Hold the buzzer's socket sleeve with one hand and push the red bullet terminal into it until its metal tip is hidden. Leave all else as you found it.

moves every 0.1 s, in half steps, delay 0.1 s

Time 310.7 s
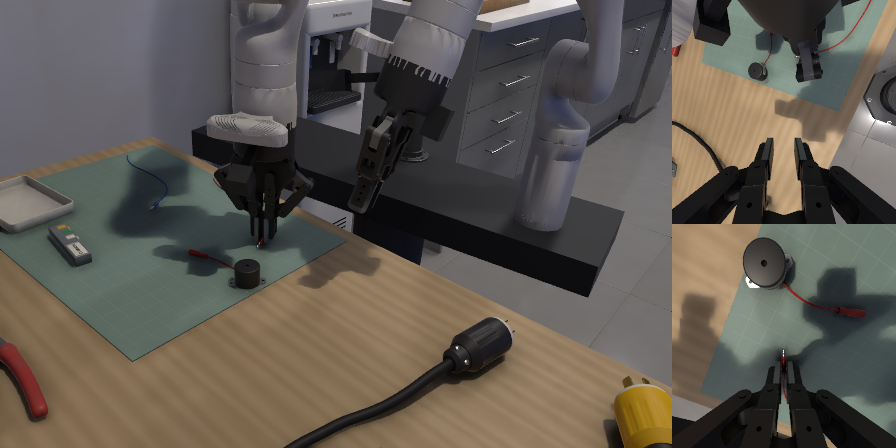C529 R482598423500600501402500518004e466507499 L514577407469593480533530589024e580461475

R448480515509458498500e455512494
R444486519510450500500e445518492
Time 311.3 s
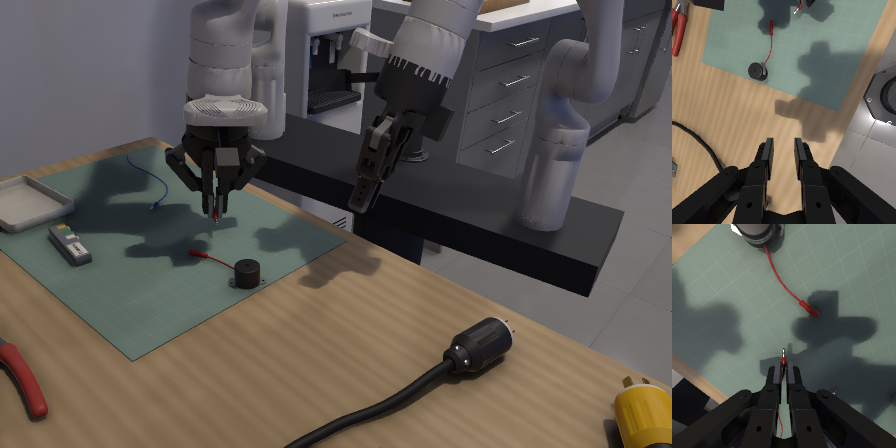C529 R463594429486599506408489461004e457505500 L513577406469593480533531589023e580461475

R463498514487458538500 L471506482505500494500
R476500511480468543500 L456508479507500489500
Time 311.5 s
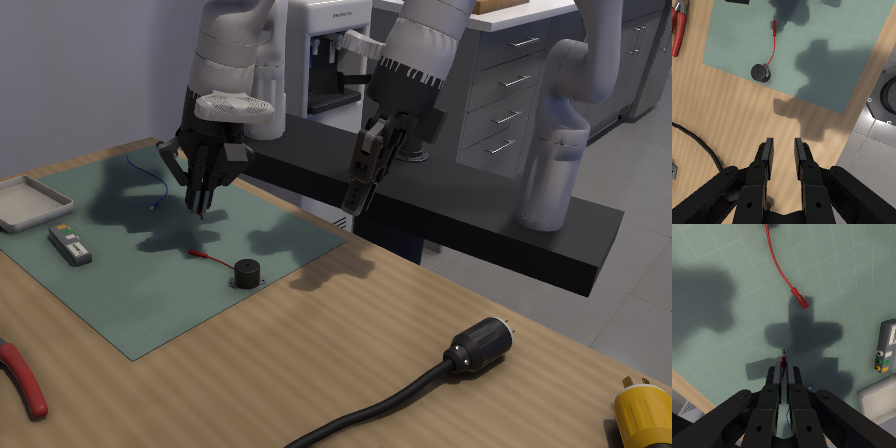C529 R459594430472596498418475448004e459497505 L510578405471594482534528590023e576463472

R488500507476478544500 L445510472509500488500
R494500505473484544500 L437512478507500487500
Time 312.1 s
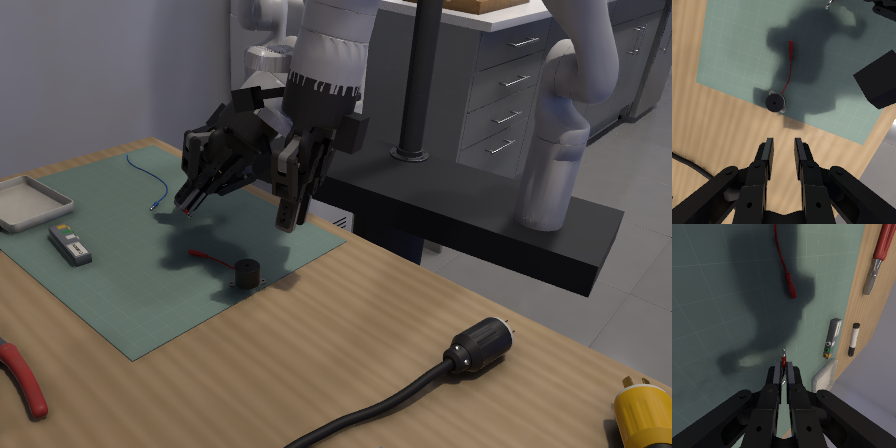C529 R457595431436569467449429451004e489489516 L490581399486599491536514592023e553478461

R502500503478496530500e609528516 L420520524509500485500
R504500502485496519500e569526510 L425522528507500487500
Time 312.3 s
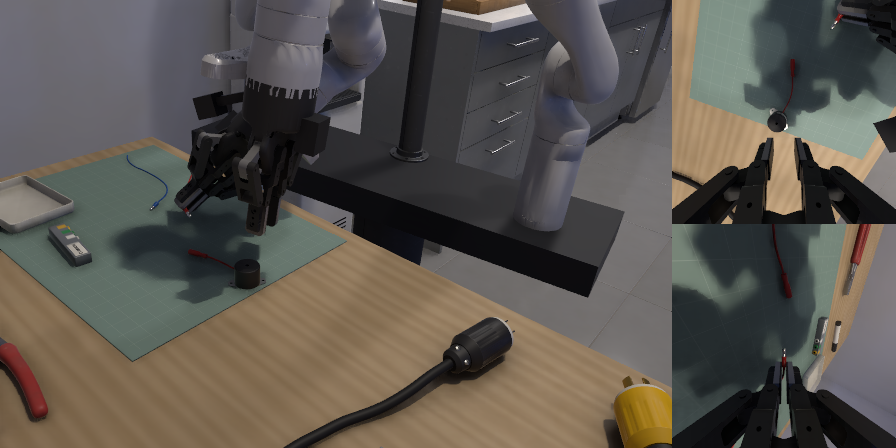C529 R457595432430559460459420456004e501492517 L481583402491599494537509592023e544485459

R500498500492498509500 L434526529509500488500
R500500500497500502500 L447532529507500489500
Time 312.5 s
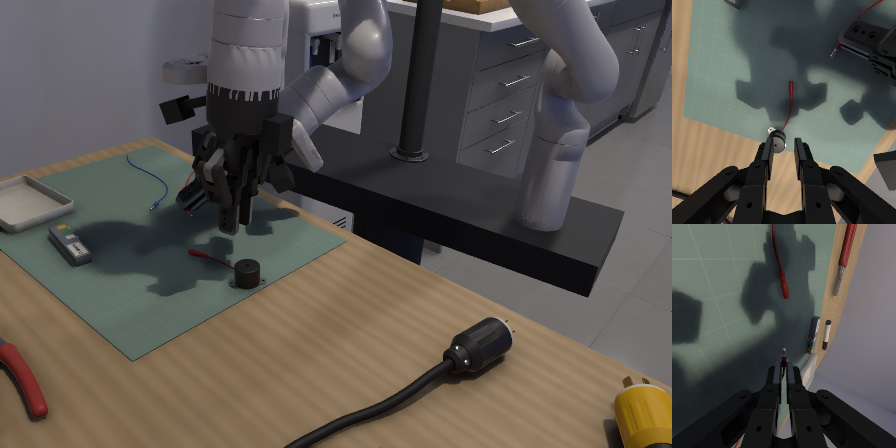C529 R457595432428555457462417458004e505493518 L474586405496600498538504593023e536494457

L463528521504500495500
R503500500 L475520517503502498500
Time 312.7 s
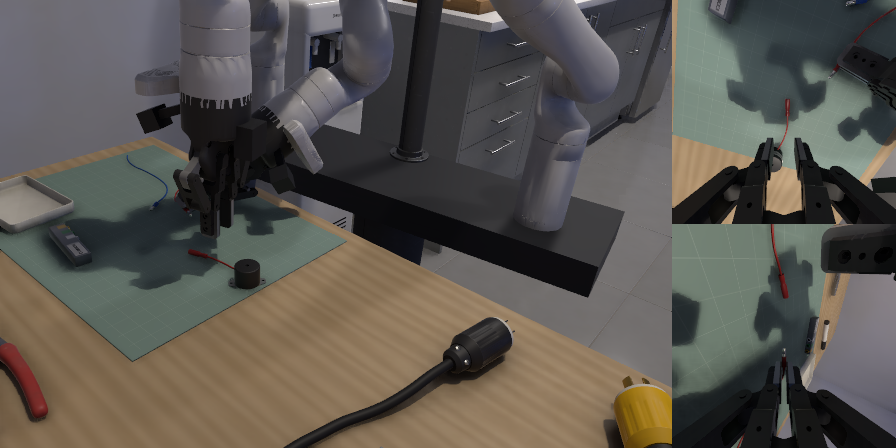C529 R457595432428554457462417459004e505493518 L469589408499600499538501593023e532499456

L486510508502500499500
L494506505
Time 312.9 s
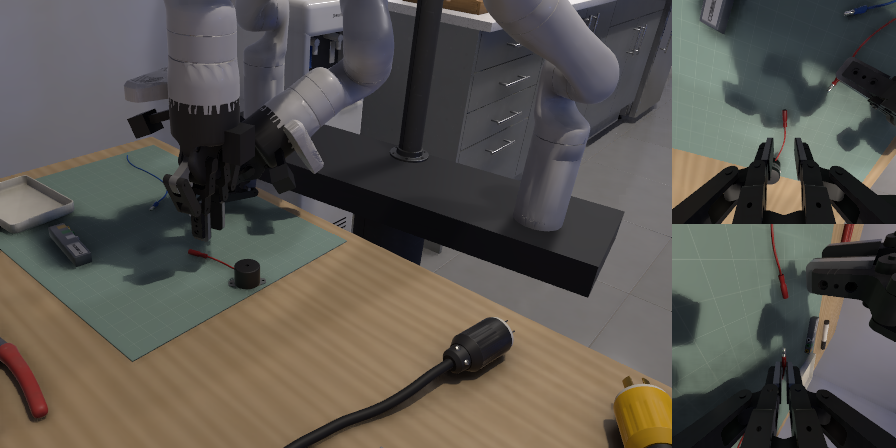C529 R457595432428554457462417459004e505493518 L468590409500600500538500593023e530501456

hold
L499498498
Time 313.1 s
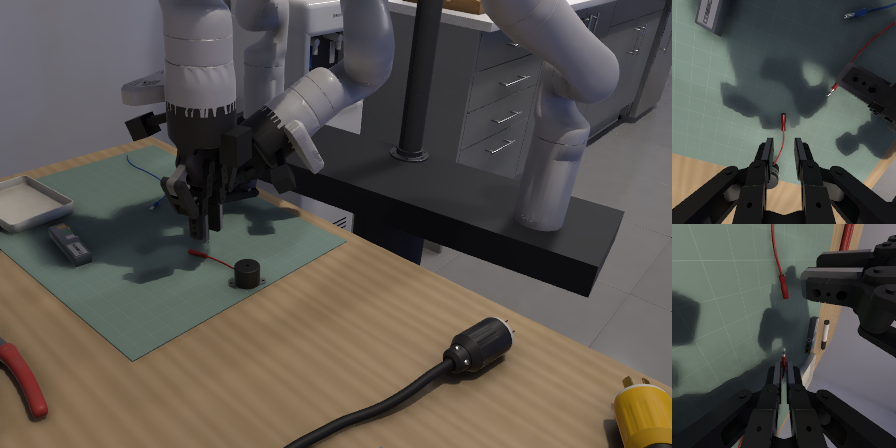C529 R458595432428554457462417459004e505493518 L467591409500600500538500593023e530501456

hold
hold
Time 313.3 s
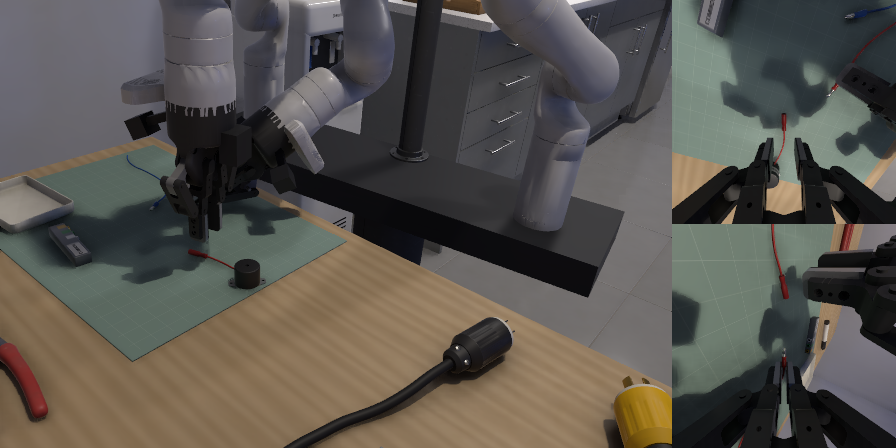C529 R458595432428554457462417459004e505493518 L467591409500600500538500593023e530501456

L500514500
L499528498500498500500
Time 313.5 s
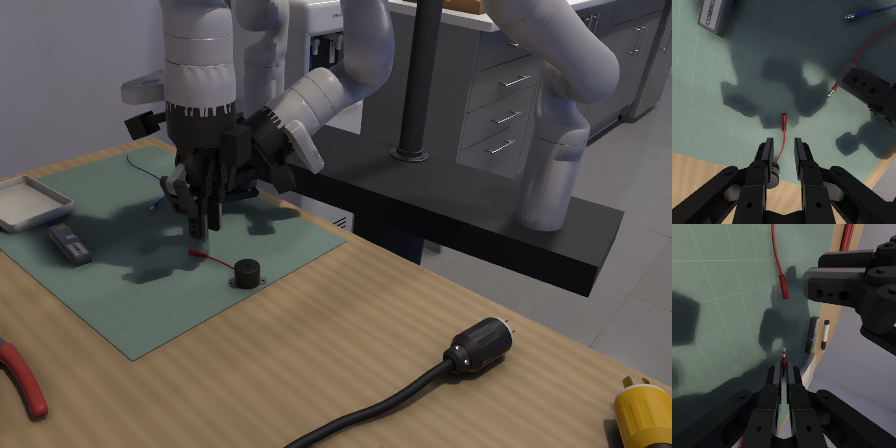C529 R458595432428554457462417459004e505493518 L467591409499600500538501593023e530501456

L500536500
L498534501500498500500
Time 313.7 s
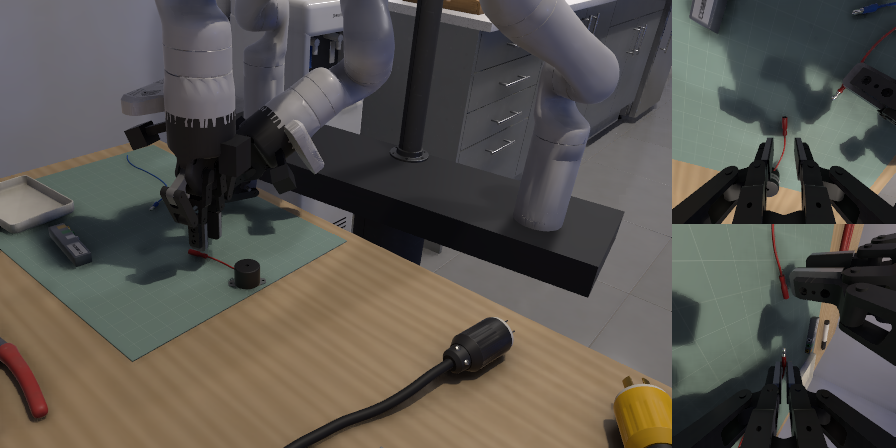C529 R458595432428554457462417459004e505493518 L467596409500600500537500593023e529503456

L498526501500498500500
L500518500
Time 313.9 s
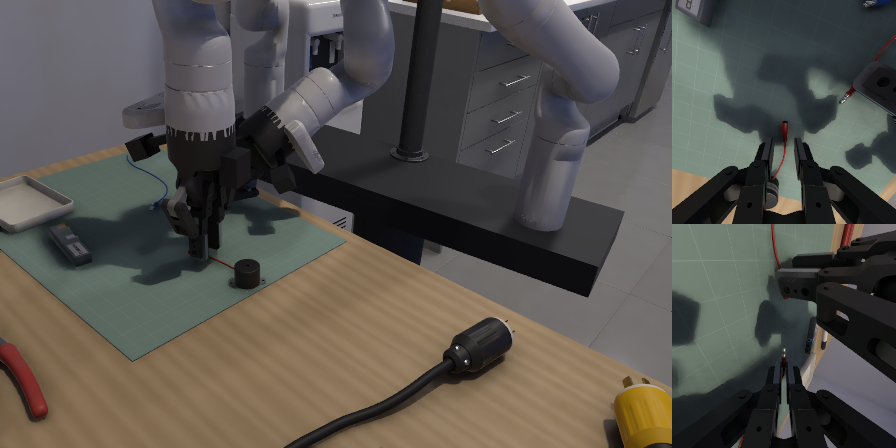C529 R458595432428554457462417459004e505493518 L467599409500600500536500593024e529504456

hold
L500500500
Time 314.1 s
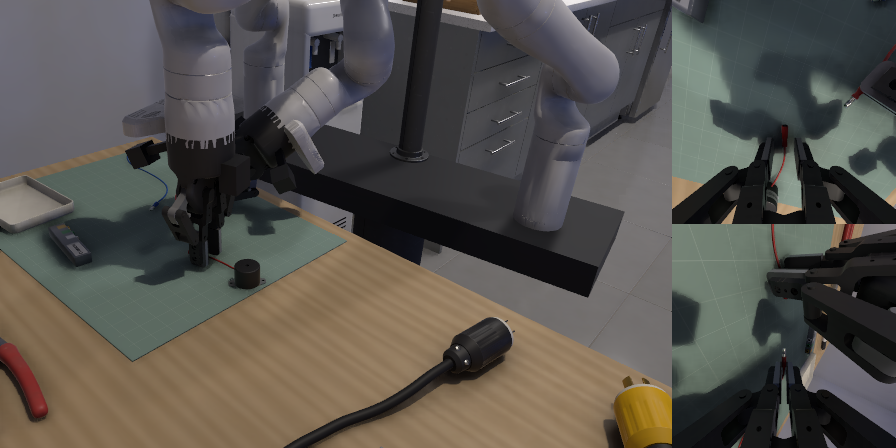C529 R458595432428554457462417459004e505493518 L467600409500600500536500593024e529504456

L500500500500500500476
hold
hold
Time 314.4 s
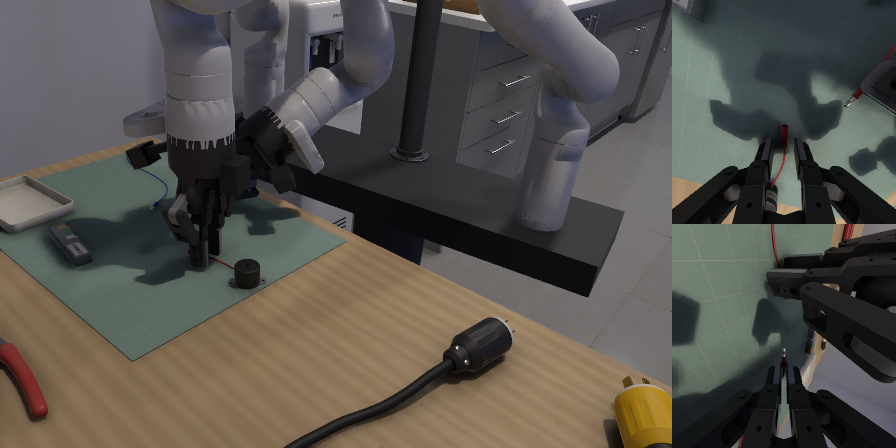C529 R458595432428554457462417459004e505493518 L467600409500600500536500593023e529504456

hold
hold
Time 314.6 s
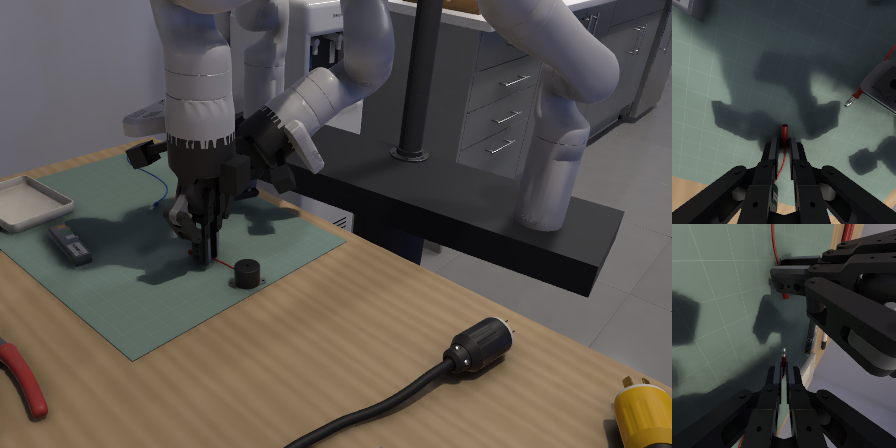C529 R458595432428554457462417459004e505493518 L467600409500600500536500593005e529504456

hold
hold
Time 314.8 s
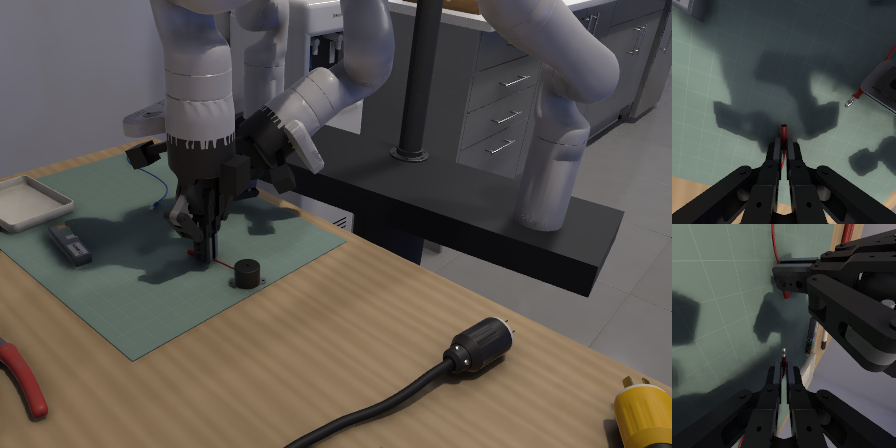C529 R458595432428554457462417459004e505493518 L467600409500600500536500593004e529504456

L500498500500502500500
L500496500501504502500
L501492502502512503500
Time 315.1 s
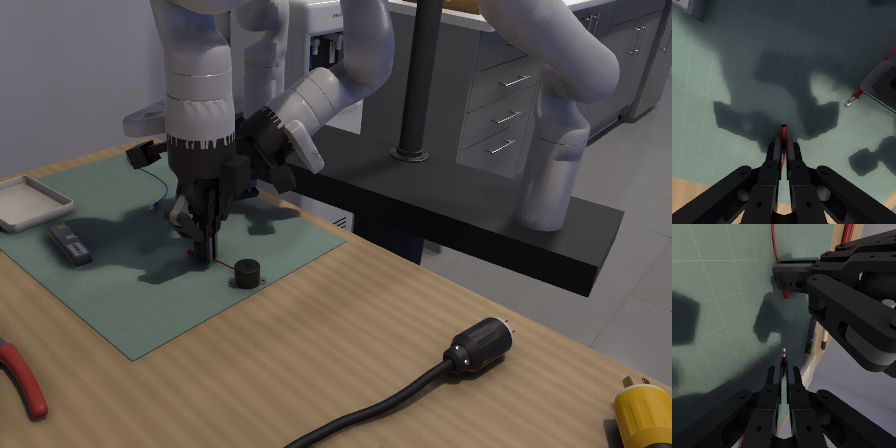C529 R458595432428554457462417459004e505493518 L467600409500600500537500593004e529504455

R502502496 L504490502504518502500
R507502487 L504492502505524504500
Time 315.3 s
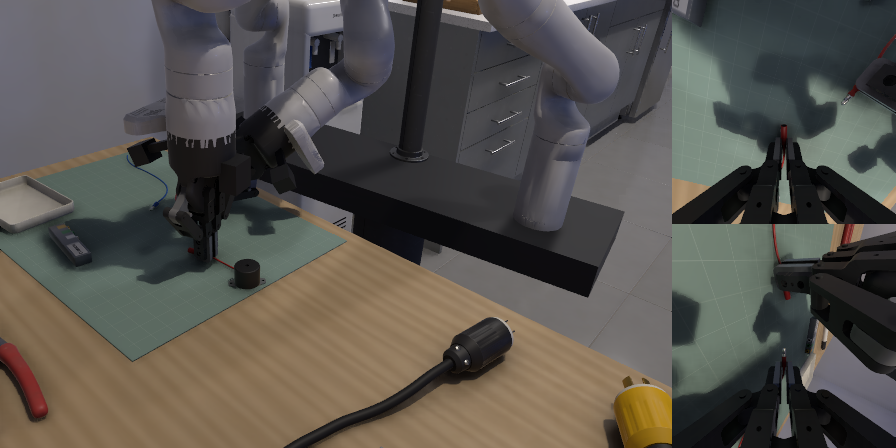C529 R458595432428554457462417459004e505493518 L467598409499600501542499591004e530503455

R511502479501498502500 L502496503508530504500
R515502473 L505496504508530504500
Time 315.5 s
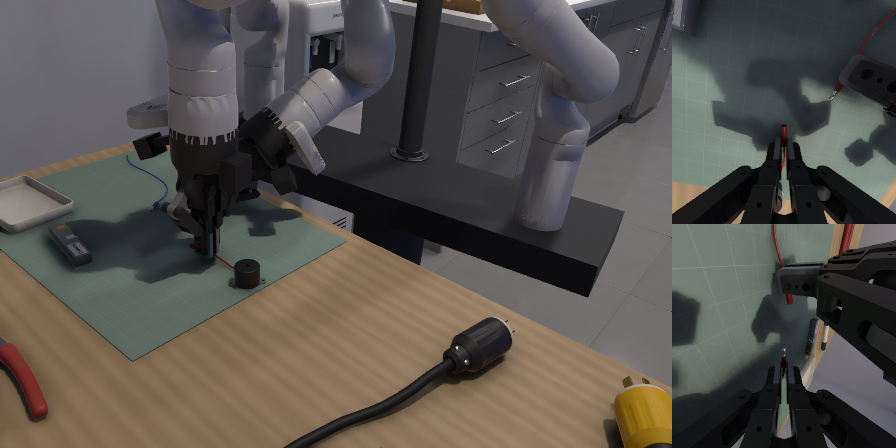C529 R459595430428554457462417459004e505495517 L468598410498600503551498586004e531502453

R516502472500498500500 L504496505508530504500
R514502479 L504496505508530504500
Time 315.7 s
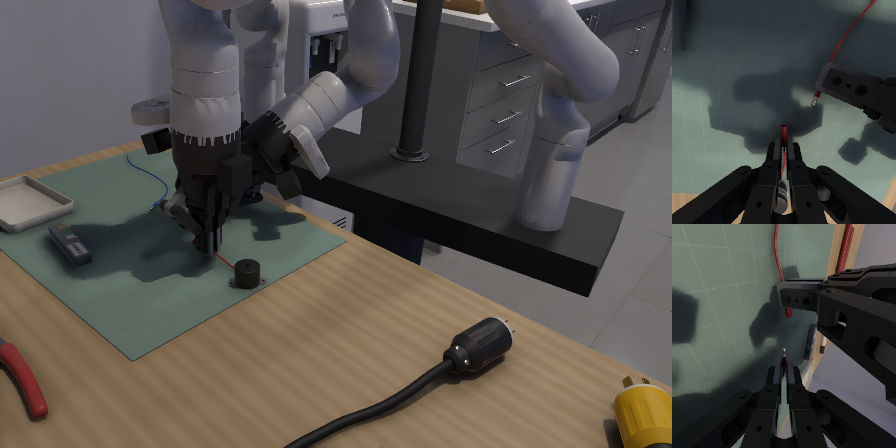C529 R460595427428554457463417458004e506497515 L468597410497600507561497579004e533503451

R509502488500498500500 L504496505508530504500
L504498505506528505500
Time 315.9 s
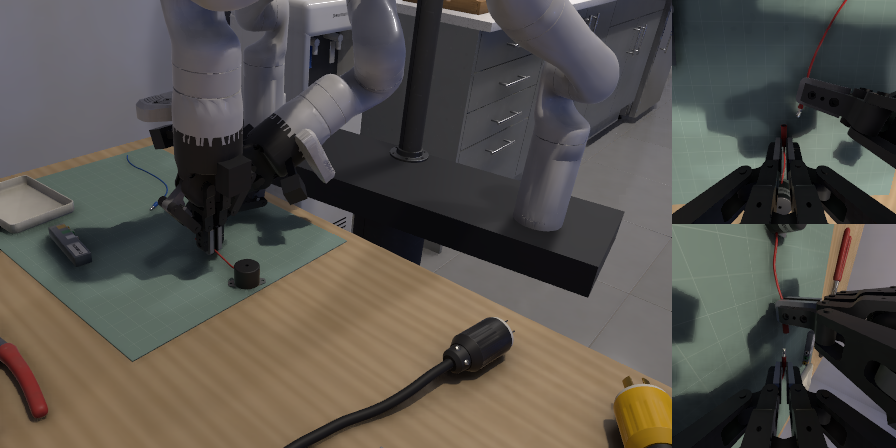C529 R462595425428554457463417458004e506498515 L469597411497599510570495572004e534503449

R502500496 L501498504505522504500
L501496504504514502500
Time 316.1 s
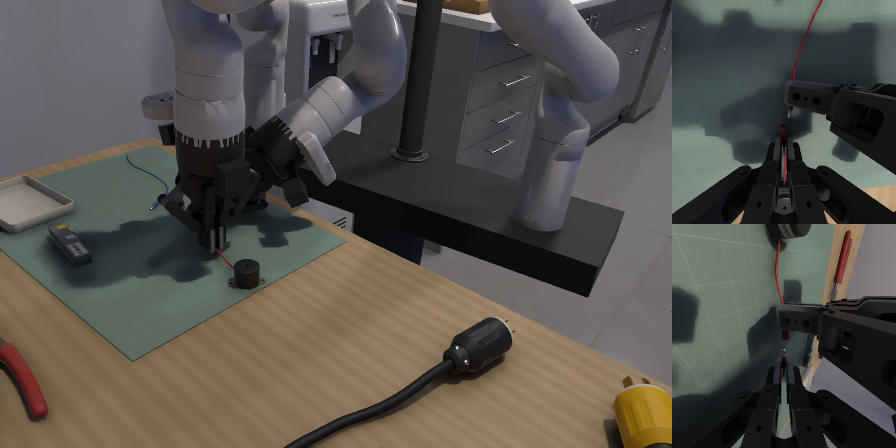C529 R462595425428554456464417458004e506498515 L469597411496599512577495564004e534504447

R500500500 L501498502503508500500
L500500500501504502500
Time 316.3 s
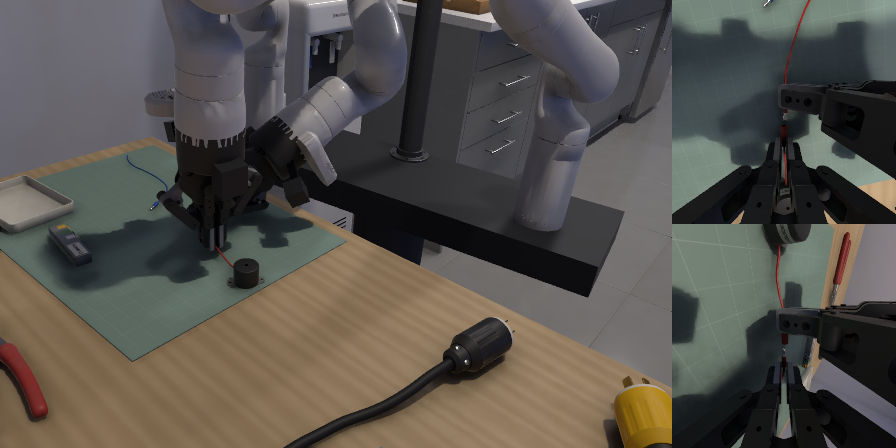C529 R462595424428554456463417458004e506498515 L469596412496599514580495560004e534504447

hold
hold
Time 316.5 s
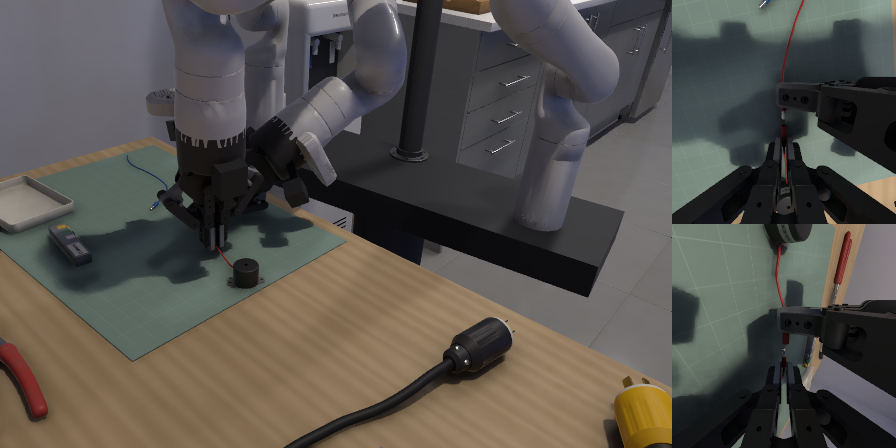C529 R462595424428554456463417458004e506498515 L469596411496599514580495559004e535504446

hold
hold
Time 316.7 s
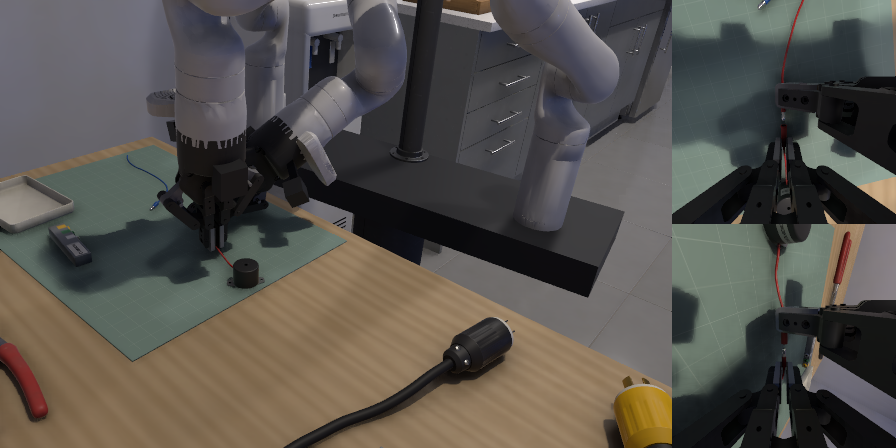C529 R462595424428554456463417458004e506498515 L469596411496599514580495559004e535504446

hold
R502500499
R503500498
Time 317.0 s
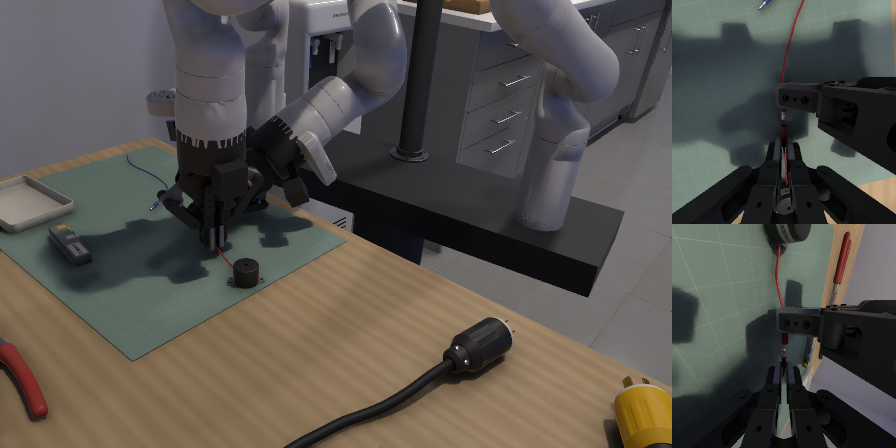C529 R462595424428554456463417458004e506498515 L469596411496599514580495559004e535504446

R505500496
R505500494
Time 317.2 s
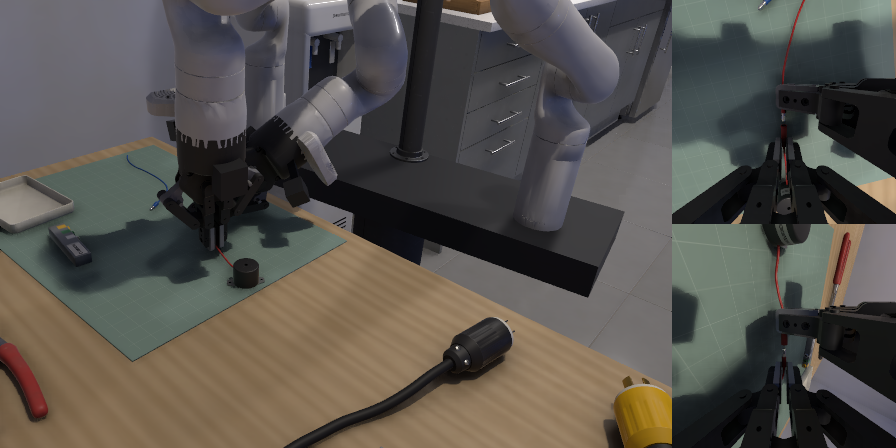C529 R462595424428554456463417458004e506498514 L469596411496599514580495559004e535504446

R505500494 L498500501
R505502494
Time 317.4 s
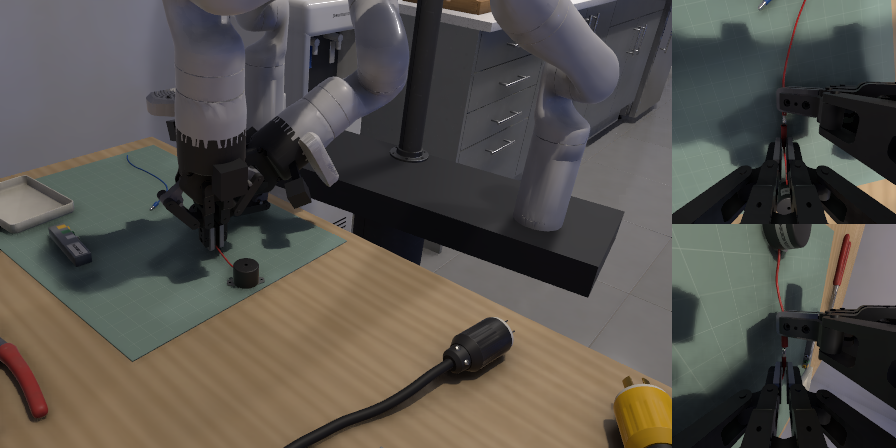C529 R463595423428554456463417458004e506499514 L469596411496599514580495559004e535504446

R508502494499498498500 L496500505
R509502493 L495498509
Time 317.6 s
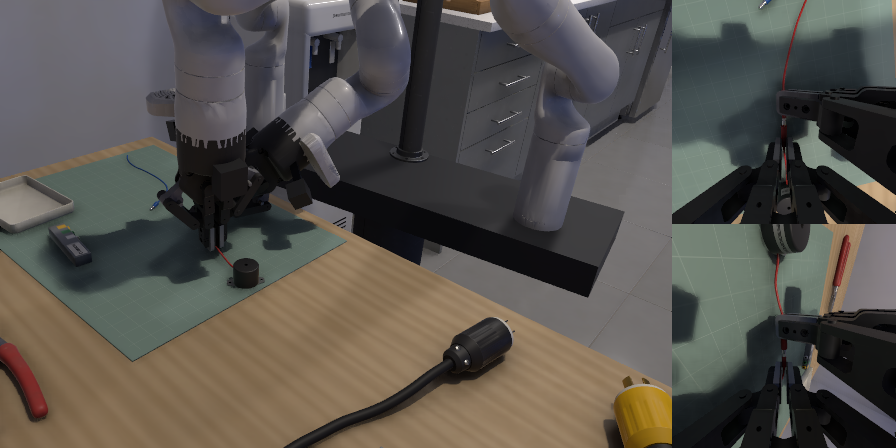C529 R463595423428554456463417458004e506499514 L469596411496599514580495560004e535504446

R512500493 L491496512501502502500
R515500491499496498500 L489496516502502503500
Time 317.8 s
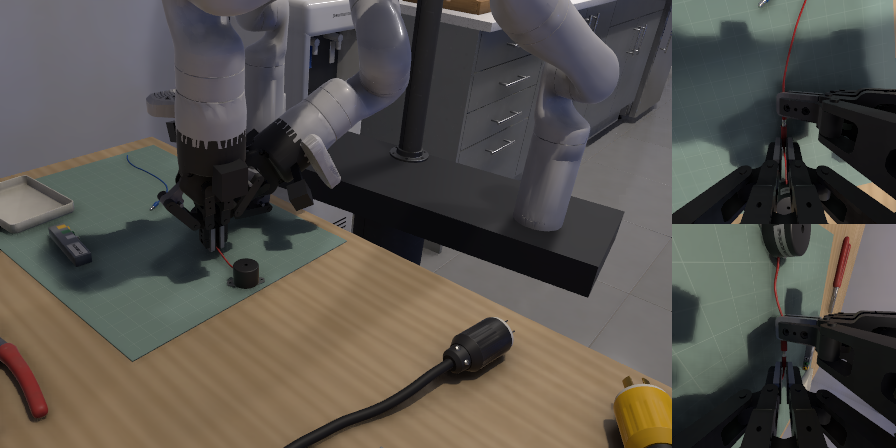C529 R464596423428554456463417458004e506499514 L469596411496599514580495560004e535504447

R519502488 L485496519505502504500
R522500486498494497500 L483496524
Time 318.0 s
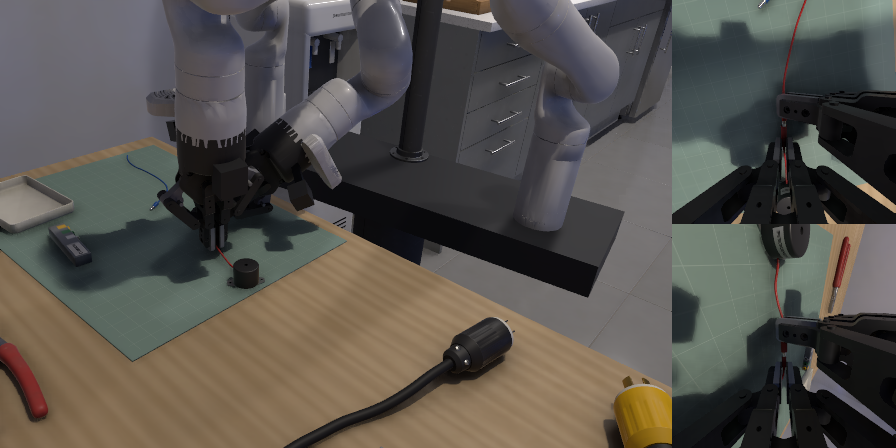C529 R464596422428554456463417458004e506499514 L469596411496599514580495560004e535504446

R525502483 L480494526504504505500
R529500482498492497500 L478494530
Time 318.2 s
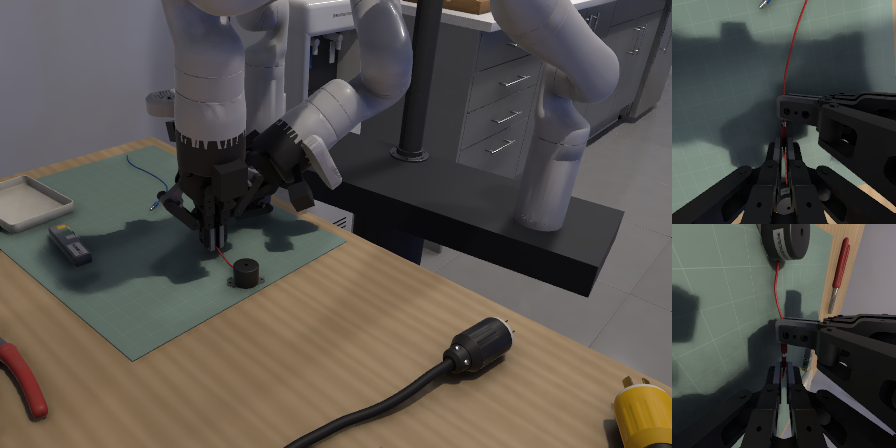C529 R464596422428554456463417458004e506500513 L469596411496599514580495560004e535504446

R531500481 L477494533505504504500
R531500484 L478494530505504504500
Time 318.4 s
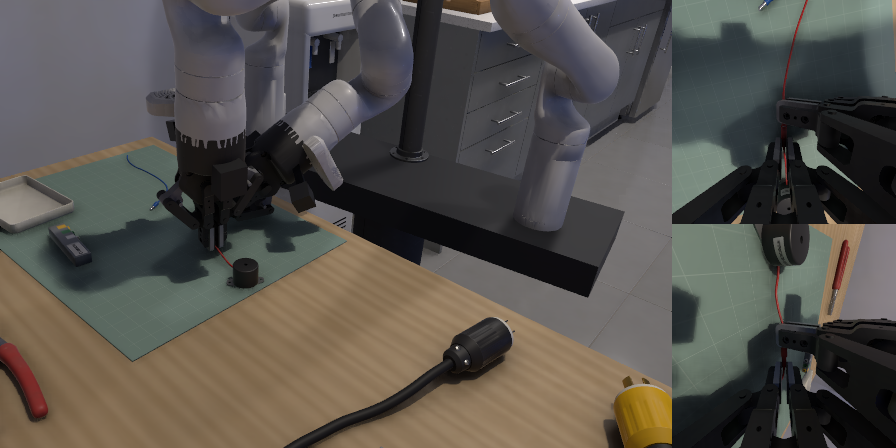C529 R464596422428554456463417458005e506500513 L469596412496599514580495560004e534504447

L478494530
R529500485
